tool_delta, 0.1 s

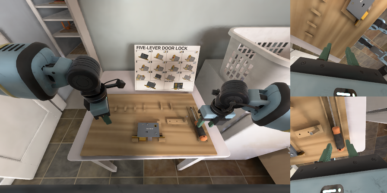R 281 448 226, -1 100 0, 100 1 0, 44. L -154 367 224, 0 100 0, 34 0 -94, 46. Base. Head 0 48. Camera 1276, 0 74 67, 100 0 0

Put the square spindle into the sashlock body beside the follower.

R502498478500500486500 B500500500 E500500
